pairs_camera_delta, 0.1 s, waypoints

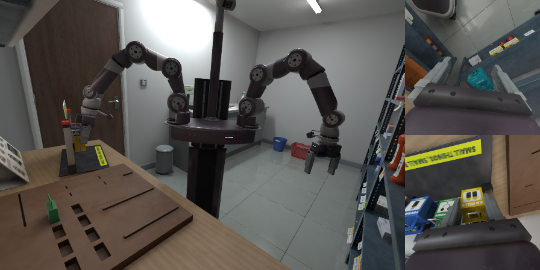R -565 20 864, -28 95 12, 57 27 -78, 51. L 495 151 769, -7 96 28, 100 5 7, 94. Base. Camera 438, 7 -96 -28

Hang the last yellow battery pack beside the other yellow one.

R: position x=-1 y=+0 z=+0 grip=+10 | L: position x=+0 y=+0 z=+0 | base forward=+1 left=+0 turn_left=+0.0
